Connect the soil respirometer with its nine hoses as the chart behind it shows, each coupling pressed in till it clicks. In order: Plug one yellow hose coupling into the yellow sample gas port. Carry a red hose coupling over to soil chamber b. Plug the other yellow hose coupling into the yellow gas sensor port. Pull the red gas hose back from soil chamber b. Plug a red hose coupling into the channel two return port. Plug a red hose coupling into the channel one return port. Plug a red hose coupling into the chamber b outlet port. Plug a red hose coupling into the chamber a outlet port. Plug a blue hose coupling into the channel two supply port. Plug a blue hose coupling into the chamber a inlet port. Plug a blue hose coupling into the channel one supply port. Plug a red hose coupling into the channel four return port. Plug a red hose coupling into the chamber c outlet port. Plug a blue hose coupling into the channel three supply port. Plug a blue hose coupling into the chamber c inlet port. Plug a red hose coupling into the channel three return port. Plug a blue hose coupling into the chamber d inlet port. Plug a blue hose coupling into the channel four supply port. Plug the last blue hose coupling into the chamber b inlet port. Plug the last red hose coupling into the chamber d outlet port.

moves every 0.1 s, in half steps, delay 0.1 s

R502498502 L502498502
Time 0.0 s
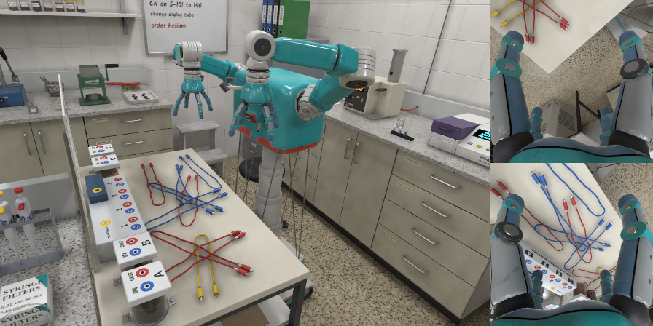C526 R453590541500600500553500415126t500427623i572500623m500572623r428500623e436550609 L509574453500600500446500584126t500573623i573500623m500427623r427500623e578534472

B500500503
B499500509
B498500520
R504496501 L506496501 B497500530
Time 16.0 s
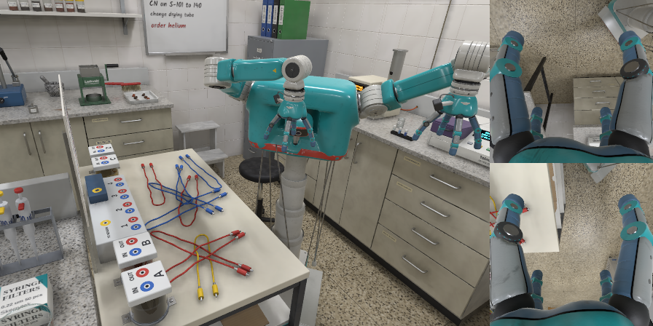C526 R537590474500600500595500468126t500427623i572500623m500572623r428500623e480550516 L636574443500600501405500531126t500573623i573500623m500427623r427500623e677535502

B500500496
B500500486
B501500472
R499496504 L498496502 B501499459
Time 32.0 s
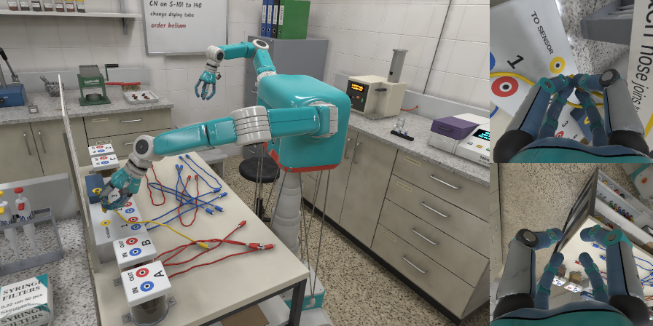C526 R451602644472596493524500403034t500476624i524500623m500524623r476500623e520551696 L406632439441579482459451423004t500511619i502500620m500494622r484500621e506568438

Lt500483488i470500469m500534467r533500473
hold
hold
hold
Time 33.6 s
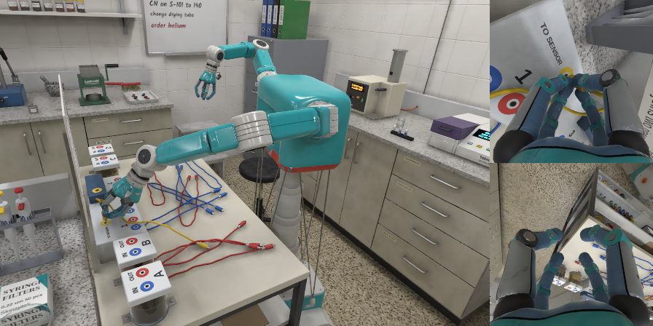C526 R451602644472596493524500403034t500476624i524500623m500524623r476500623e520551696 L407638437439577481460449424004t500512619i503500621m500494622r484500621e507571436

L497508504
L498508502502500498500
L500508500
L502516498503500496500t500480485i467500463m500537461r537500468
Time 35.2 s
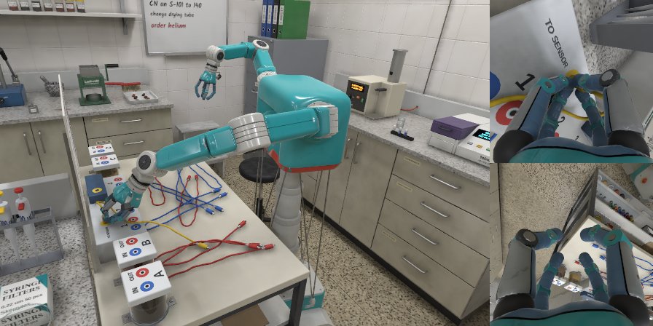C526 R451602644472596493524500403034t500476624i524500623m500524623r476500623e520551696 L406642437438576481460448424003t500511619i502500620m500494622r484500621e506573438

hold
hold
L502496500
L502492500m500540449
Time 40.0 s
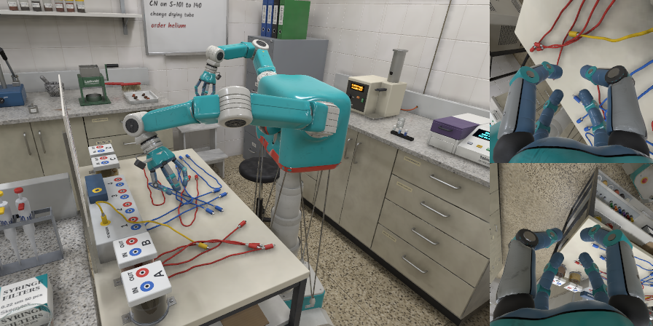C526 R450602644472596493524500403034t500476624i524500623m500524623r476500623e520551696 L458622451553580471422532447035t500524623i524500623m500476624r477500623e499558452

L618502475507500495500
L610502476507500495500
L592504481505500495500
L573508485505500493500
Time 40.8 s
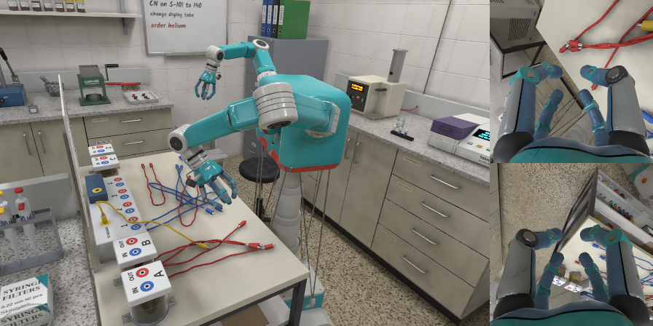C526 R451602644472596493524500403034t500476624i524500623m500524623r476500623e520551696 L494628442559577477425542449035t500524623i524500623m500476624r477500623e522552429

L553538489506500497500e527514476
L551546490504500498500e525528475
L547550490502500498500
L537540493
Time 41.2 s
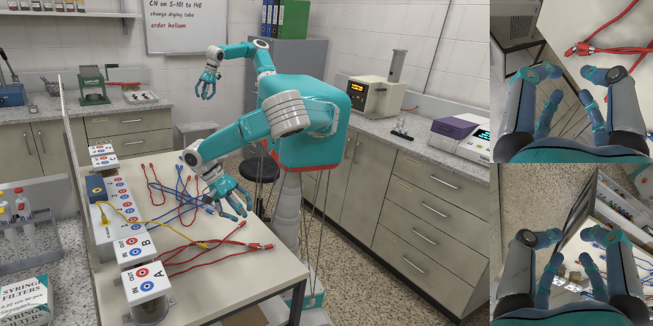C526 R451602644472596493524500403034t500476624i524500623m500524623r476500623e520551696 L505638440561577480426545450035t500524623i524500623m500476624r477500623e527557424

L526526495
L512512499
hold
hold
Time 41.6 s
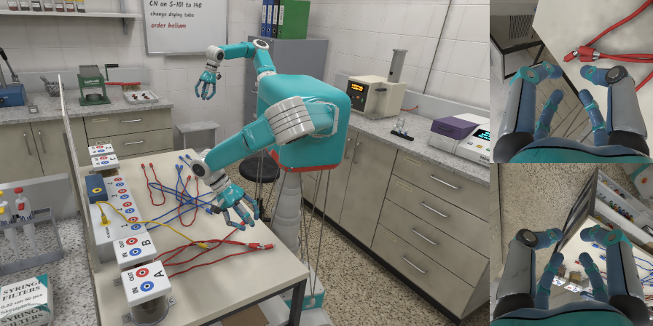C526 R451602644472596493524500403034t500476624i524500623m500524623r476500623e520551696 L508642439561577480426546450035t500524623i524500623m500476624r477500623e528558423

hold
hold
L503506494506500497500
L508516487512502497500
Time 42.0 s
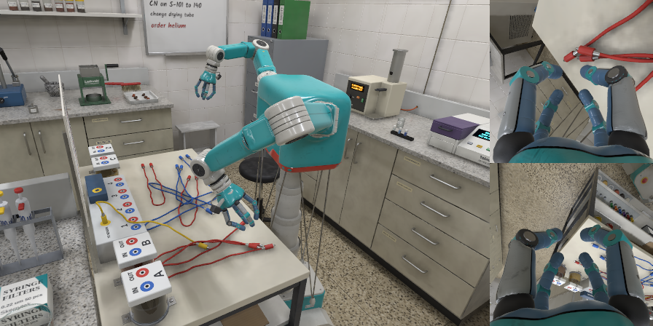C526 R451602644472596493524500403034t500476624i524500623m500524623r476500623e520551696 L508642439562576481426547451035t500524623i524500623m500476624r477500623e528559423

L511526478521502493500
L513534474531504490500
L513536476531504488500
L512534480527502491500
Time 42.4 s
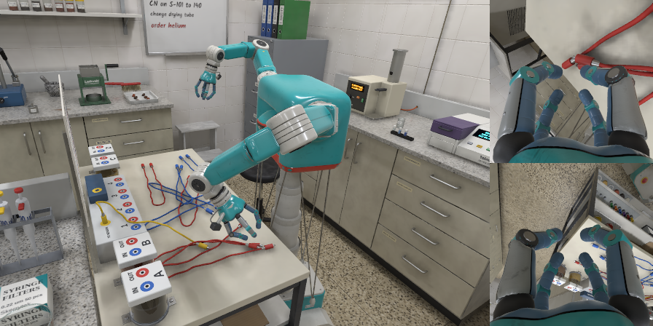C526 R451602644472596493524500403034t500476624i524500623m500524623r476500623e520551696 L510650434567574494429560463035t500524623i524500623m500476624r477500623e530565420

L508532487517502494500
L507530491508502499500
L506524497502500500500
L504518500
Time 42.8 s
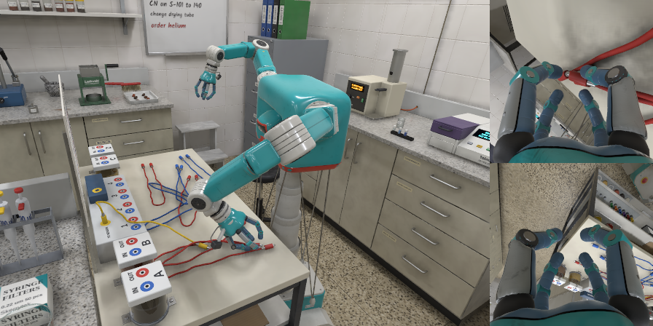C526 R451602644472596493524500403034t500476624i524500623m500524623r476500623e520551696 L512656432569573500431565469034t500523623i524500623m500476624r477500623e529569420

hold
Lt500497501i496500500m500506499
hold
Lt500498502i496500501m500506500
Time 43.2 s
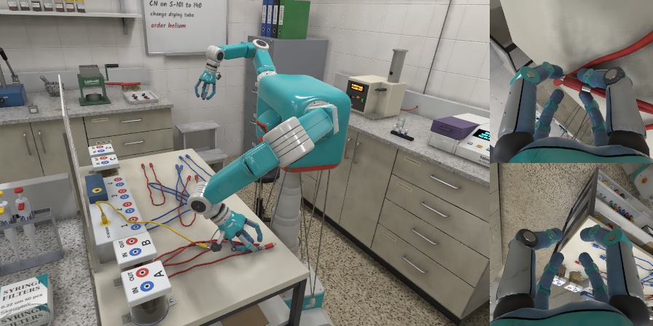C526 R451602644472596493524500403034t500476624i524500623m500524623r476500623e520551696 L511657432568573500431565469025t500517622i521500623m500479623r476500623e528570420

Lt500497501i495500500m500505500
Lt500497501i495500500m500505500
L504500500t500496500i494500500m500506500
Lt500501500i495500500m500501500
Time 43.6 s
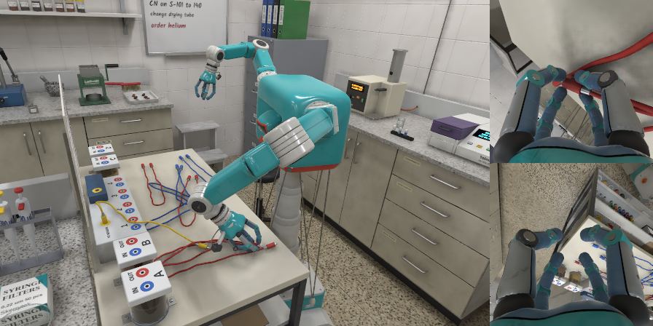C526 R451602644472596493524500403034t500476624i524500623m500524623r476500623e520551696 L512657432569573500431565469017t500514623i516500623m500484624r476500623e528570420

Li494500500
Li494500500
Li494500499
Lt500493497i489500494m500512495r511500496
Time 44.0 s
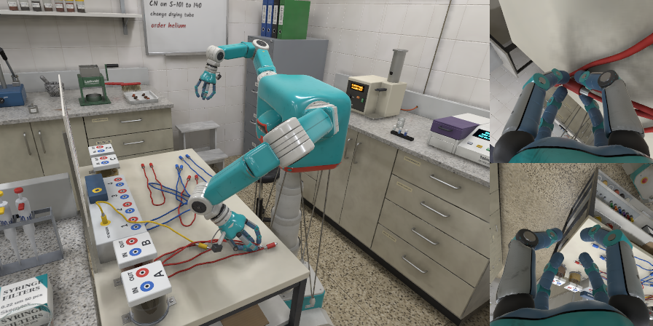C526 R451602644472596493524500403034t500476624i524500623m500524623r476500623e520551696 L512657432569573500431565469018t500515623i511500624m500483624r476500623e528570420

Lt500479487i470500476m500532478r532500481
Li473500478m500530479r530500482
Lt500484489
Li475500480m500528480r526500484
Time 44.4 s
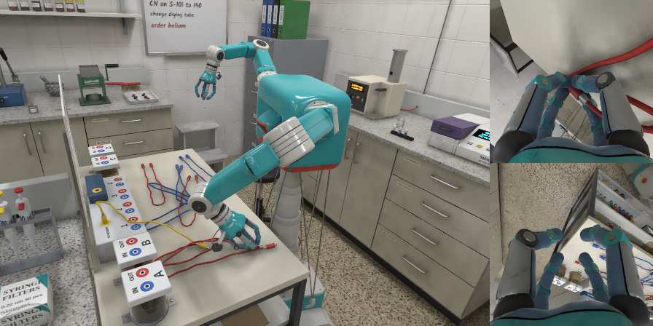C526 R451602644472596493524500403034t500476624i524500623m500524623r476500623e520551696 L512657432569572500431566469007t500508620i507500621m500487622r482500621e528570420

Lt500485490i474500479m500529479r527500483
Lt500484489i473500477m500530477r528500481
Li472500476m500531476r529500480
Lt500483488i472500475m500532475r530500480
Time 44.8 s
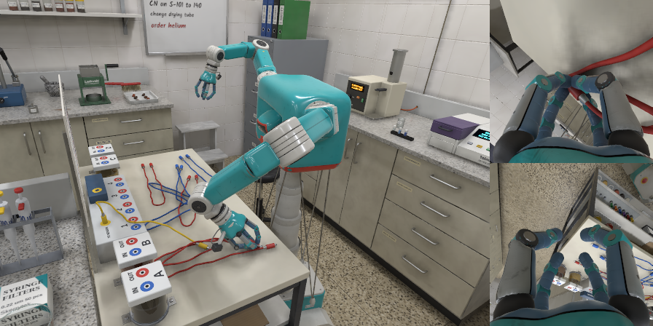C526 R451602644472596493524500403034t500476624i524500623m500524623r476500623e520551696 L512657432569572500431566469007t500508620i507500621m500488622r482500621e528570420

Lt500482487i471500474m500532474r531500479
Li470500473m500533473r532500478
Lt500481486i470500472m500533472r533500476
Lt500481485i469500471m500534471r533500475
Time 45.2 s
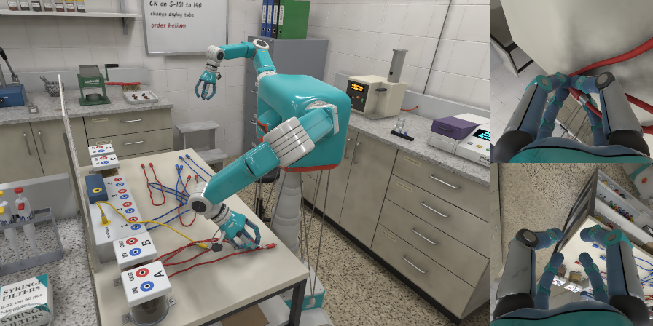C526 R451602644472596493524500403034t500476624i524500623m500524623r476500623e520551696 L512657432569572500431566469006t500508619i506500621m500488622r482500621e528570420

Lt500480485i469500470m500535470r534500474
Lt500480484i468500468m500535469r535500473
Lt500479484i467500467m500536468r536500472
Lt500479483i467500466m500537467r536500471
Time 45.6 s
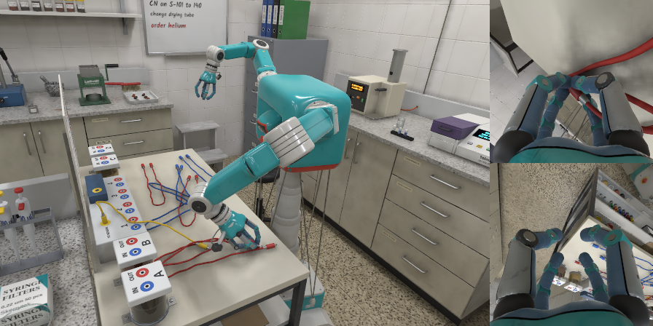C526 R451602644472596493524500403034t500476624i524500623m500524623r476500623e520551696 L512657432569572500431566469006t500507619i506500621m500488622r482500621e528570420

Li466500465m500537466r537500470
Lt500478482i466500464m500538464r538500469
Lt500477481i465500462m500538463r538500467
Li465500461m500539461r539500466
Lt500476480i464500460r539500465
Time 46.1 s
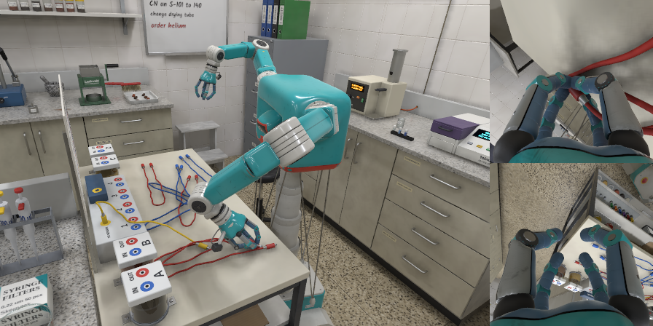C526 R451602644472596493524500403034t500476624i524500623m500524623r476500623e520551696 L512657432569572500431566469005t500507619i506500621m500488621r482500621e528570420

Lt500476479i464500458m500539459r540500464
Li464500457m500540458r540500462
Lt500475478i463500456m500540457r541500461
Lt500475477i463500455m500541456r541500460
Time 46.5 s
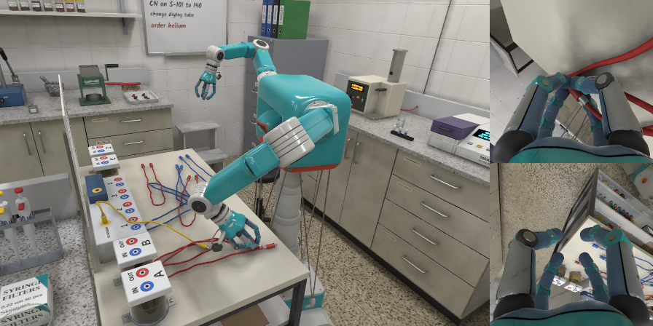C526 R451602644472596493524500403034t500476624i524500623m500524623r476500623e520551696 L512657432569572500431566469004t500506619i505500620m500489621r483500621e528570420

hold
Lt500475477i463500454m500540455r542500459
hold
hold
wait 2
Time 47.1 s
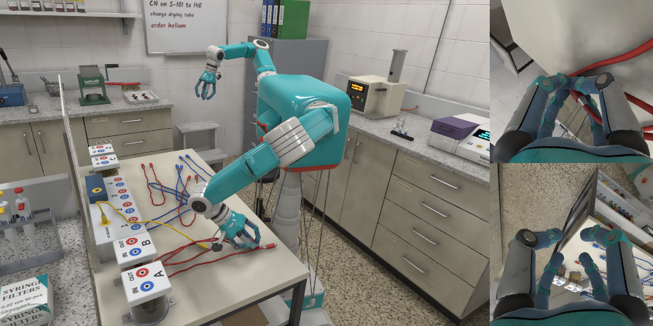C526 R451602644472596493524500403034t500476624i524500623m500524623r476500623e520551696 L512657432569572500431566469003t500506618i505500620m500489621r483500620e529570420

hold
hold
hold
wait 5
L502492500
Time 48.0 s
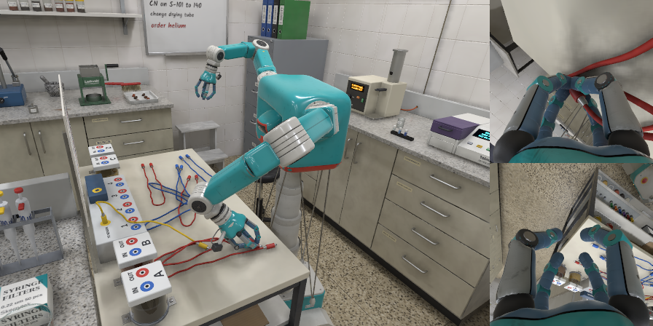C526 R451602644472596493524500403034t500476624i524500623m500524623r476500623e520551696 L512657432569572500431566469003t500506618i505500620m500489621r483500620e529570420

L500480500
L500470502498498500500t500475476m499538459r542500458
L501464506496492500500t500478482i468500464m499534468r539500466
L499466512494484499500t500483487i472500473m499529476r534500474
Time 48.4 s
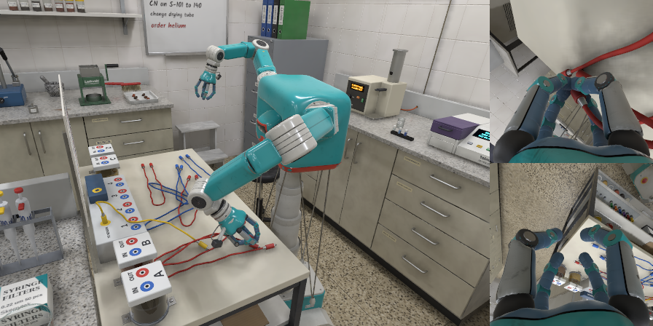C526 R451602644472596493524500403034t500476624i524500623m500524623r476500623e520551696 L512652433569573501432565467001t500506618i503500620m500491620r482500621e531567419

L498472518490476497500m499529476
L497480525487468494500t500482487m498529476
L496484531483462492500m498529476
L497492539483460490500t500482486m498529476e485496508
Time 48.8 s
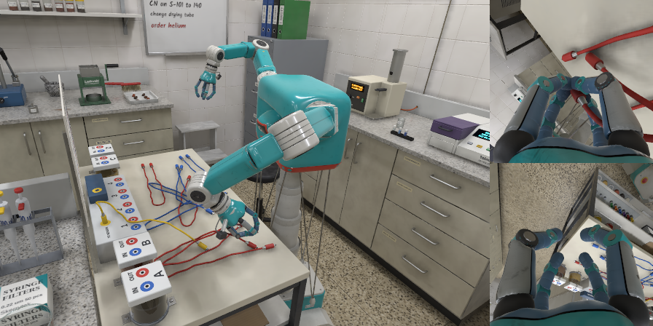C526 R451602644472596493524500403034t500476624i524500623m500524623r476500623e520551696 L511647438570570509444563446002t500507619i503500620m500491620r482500621e530566420

L497498543482458488500m498529476r534501473
L497504539482460488500m498529476r534501473
L496512533482462488500m498529476r535501473
L499518526484468488500m498529476r535501473
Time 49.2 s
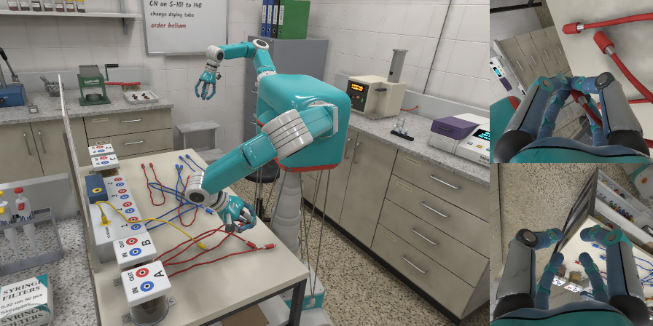C526 R451602644472596493524500403034t500476624i524500623m500524623r476500623e520551696 L510649446572566521468558425002t500507619i503500620m500491620r482500621e527567421

L500524518489476489500m498529476r535501473
L499528512493486495500m497529476r535501473
L501530506498494498500m497529477r535501473
L502526502m497529477r535501473
